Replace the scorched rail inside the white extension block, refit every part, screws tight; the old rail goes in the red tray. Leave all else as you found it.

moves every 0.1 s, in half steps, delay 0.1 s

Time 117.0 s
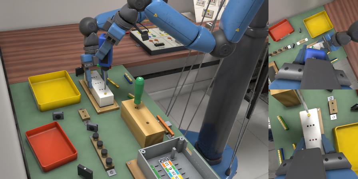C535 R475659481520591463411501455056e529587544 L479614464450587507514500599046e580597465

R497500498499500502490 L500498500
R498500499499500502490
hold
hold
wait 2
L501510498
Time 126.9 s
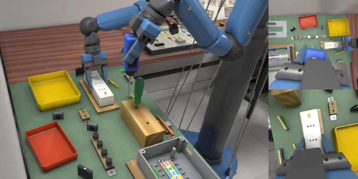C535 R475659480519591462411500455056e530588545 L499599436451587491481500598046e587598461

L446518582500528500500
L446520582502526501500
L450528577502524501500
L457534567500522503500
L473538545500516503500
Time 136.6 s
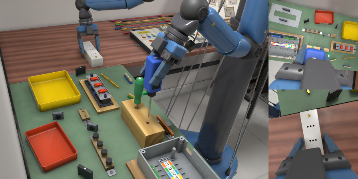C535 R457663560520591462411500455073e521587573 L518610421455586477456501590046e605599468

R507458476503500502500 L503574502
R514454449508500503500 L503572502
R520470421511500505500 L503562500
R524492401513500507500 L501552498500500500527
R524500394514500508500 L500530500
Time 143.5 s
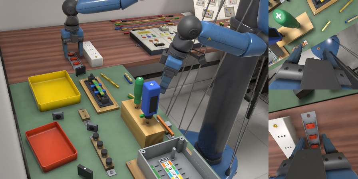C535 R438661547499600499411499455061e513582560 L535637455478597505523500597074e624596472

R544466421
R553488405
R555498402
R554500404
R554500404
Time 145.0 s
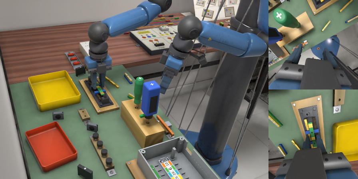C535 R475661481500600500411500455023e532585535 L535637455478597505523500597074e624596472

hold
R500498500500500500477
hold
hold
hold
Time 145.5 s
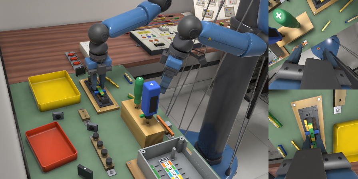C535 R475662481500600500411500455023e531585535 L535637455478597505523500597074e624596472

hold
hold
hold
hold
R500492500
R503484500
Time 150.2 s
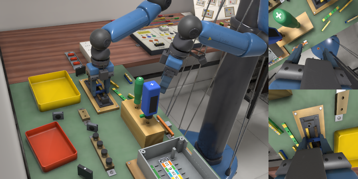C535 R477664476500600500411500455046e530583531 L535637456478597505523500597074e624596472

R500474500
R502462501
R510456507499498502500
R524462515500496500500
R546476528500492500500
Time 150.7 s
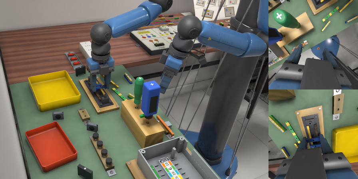C535 R478658477500600500411500454046e533585533 L535637456478597505523500597074e624596472

R565490539500490500500
R578498546501488498500
R583500549501486498500
R582508551500486500500
R575522546500488500500
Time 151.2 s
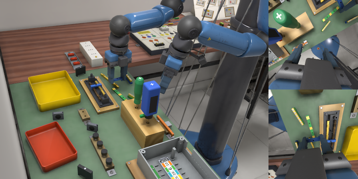C535 R496655487500600500416500446046e548595548 L535637455478597505523500597074e624596472

R553548533501492498500
R528566515
R511562505
R502544501500498500511
R500522500
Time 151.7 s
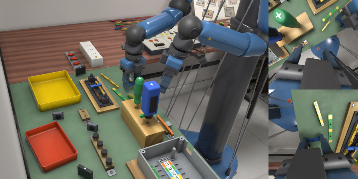C535 R508667495500600500420500441046e557598557 L535637456478597505523500597074e624596472

hold
hold
hold
hold
R498486499
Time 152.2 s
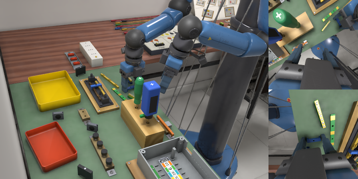C535 R508670495500600500420500440057e557598556 L535637456478597505523500597074e624596472

R498468499
R491444499500502500500
R476428495500504500500
R445444488500508500500
R414470480500512500500
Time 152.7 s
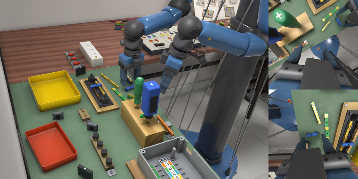C535 R506659494500600500419500441057e556598556 L535637456478597505523500597074e624596472

R397488475500514500500
R395498474500514500500
R403514477500514500500
R418528481500512500500
R448538487499508502500
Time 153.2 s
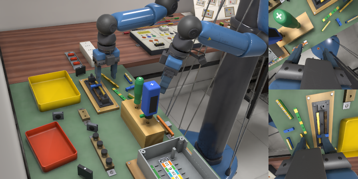C535 R479656488501600500412500452057e538590542 L535637455478597505523500597074e624596472

R477542494499504502460
R496530499500502503460
R500512500500500503460
hold
R502500501500500500460
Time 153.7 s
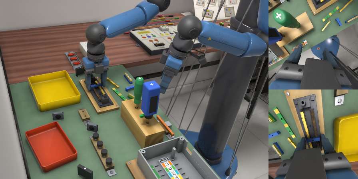C535 R472664486500600500411500455048e531586537 L535637456478597505523500597074e624596472

R500500500500500500490
R500500500500500500490
R500500500500500500490
hold
hold
hold
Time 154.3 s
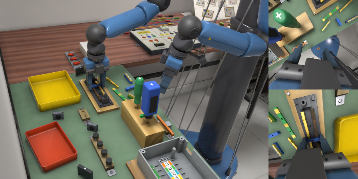C535 R472665486500600500411500455046e530586537 L535637456478597505523500597074e624596472

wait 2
R500492500 L477502515500508497460
R500482500 L451506531499520494460
R500472500 L430506543497528493460
R500460500 L422506550497534493500
R498452503497500500500 L417508554496536492460
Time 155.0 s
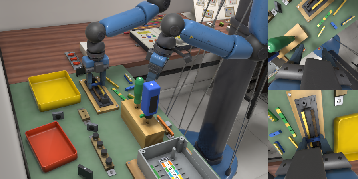C535 R472661486500600500411500455046e531586538 L523638463483598507539500592058e613598468

R493448510497500498500 L412512550496536492465
R478440521493500495500 L410516544496536492500
R466434534487500493500 L407520534495536494500
R457434546484500491500 L404526527495536494500
R454434551484500491500 L405530523495538494500
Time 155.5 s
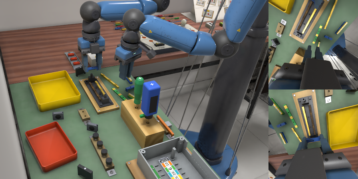C535 R466645492503600492411499455046e531587542 L498643475494600506568500573016e584597467

R454436551484500491500 L406532519493536495500
R456440547484500491500 L409538514492534497500
R462448539487500493500 L423554511494530498500
R473462530491500496500 L441568507496522499500
R486478517495500497500 L469566502497512500500
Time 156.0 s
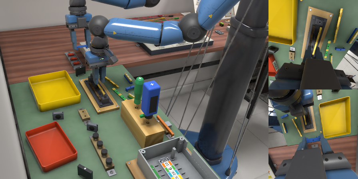C535 R455629505510597478411500455046e522585548 L474656480500600501588499548016e555587470

R497492505 L490552500
L501530498
hold
hold
L503500500500500500484
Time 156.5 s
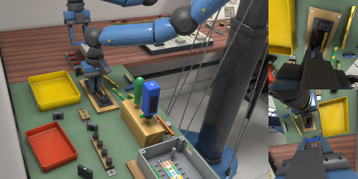C535 R454627506512597477411500455046e520584549 L472665480500600500589500545016e547581472

L500500500
hold
L500500500
R500498500
hold
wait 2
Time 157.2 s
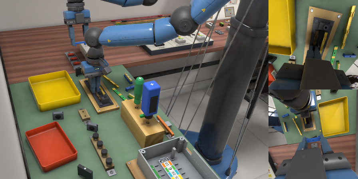C535 R454627506512597477411500455046e520584549 L472665480500600500589500545007e547581472

hold
L500492500
L500484500
L500474500
L500464500
L500456493
L494448481499498502500
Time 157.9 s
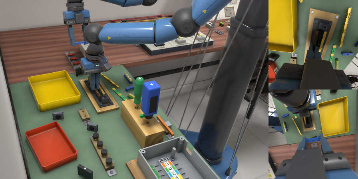C535 R453627506512597477411500455046e520584549 L472660480500600500589500545007e549583471

L485448452497496505500
L475454421495496507500
L471460406494496508500
L471464400495496511500
L469466399495496511500
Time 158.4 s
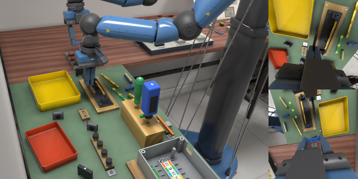C535 R453627506512597477411500455046e520584549 L467647464495600497588506547007e550583466

L469466399493494510500
L471466400493494510500
L471466400493496510500
L471466400493496510500
L471466400493494510500
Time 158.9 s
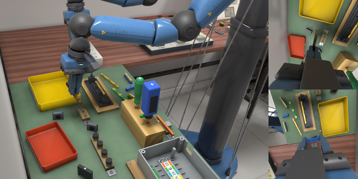C535 R453627506512597477411500455046e520584549 L458638436485599492585517550007e545579455

L471466400493494510500
L473472407494496508500
L480494432495498507500
L487512459497498505500
L496512482
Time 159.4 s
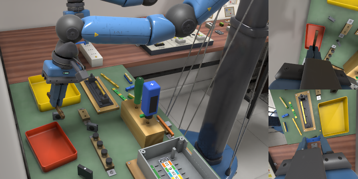C535 R453627506512597477411500455046e520584549 L450631411478597486581526553007e539571445

hold
hold
hold
L500500500
R500504500 L500504500
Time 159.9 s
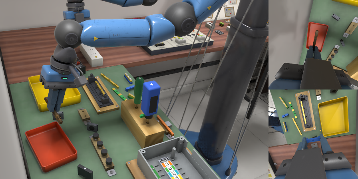C535 R453627506512597477411500455046e520584549 L450633408477596485580527553007e538570444

R500514500e500516500 L500514500e500516500
R500530500e500534500 L500530500e502534501
R500542500e502544501 L500542500e502544501
R500552500e502544501 L500550500e500542500
R500550500e502542501 L500550500e500542500
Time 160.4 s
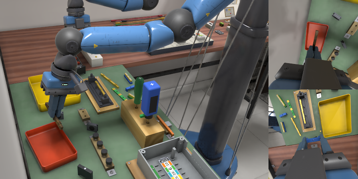C535 R453634506512597477411500455046e520590549 L450639408477596485580527553007e538576444

R500542500e502542501 L500542500e500542500
R500542500e502542501 L500542500e500542500
R502540501e502542501 L502540501e502542501
R502538501e502540501 L502538501e502542501
R500534500e500540500 L500534500e502540501
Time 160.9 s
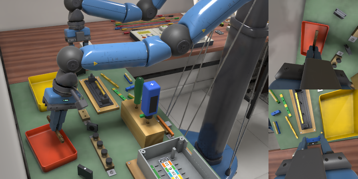C535 R453647506512597477411500455046e520602549 L450652408477596485580527553007e538588444

R500526500e498538499 L500524500e502540501
L500510500
hold
hold
hold
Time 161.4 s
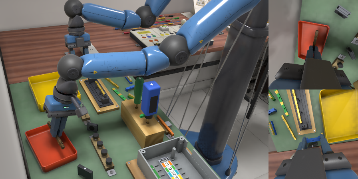C535 R453652506512597477411500455046e520609549 L450658408477596485580527553007e538595444

hold
L500522500
L499542502
L499546502
L502540501499500502510
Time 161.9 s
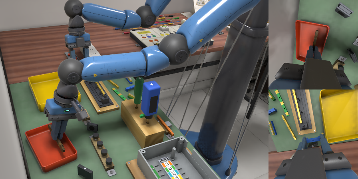C535 R453652506512597477411500455046e520609549 L450663408478596485580527553007e537594444

L502522501499500502509
hold
hold
L500500500
hold
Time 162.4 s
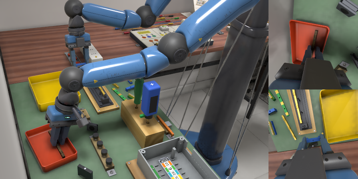C535 R453652506512597477411500455046e520609549 L450668409477596485580528553016e537594443

hold
hold
R503496500 L500494500
R501484498e502486501 L500484500e500486500
R500470500e500468500 L502470501e500468500
R500456500e500458500 L502456501e500458500
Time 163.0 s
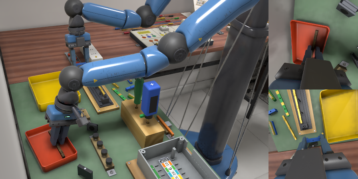C535 R454651506512597477411500455046e520608549 L450667408477596485580528553016e537593443

R502448501e500458500 L502448501e503460500
R502448501e500458500 L500450500e503462500
R500454500e500460500 L503456500e501462498
R500462500e500460500 L501462498e500460500
R500462500e500460500 L500460500e500460500
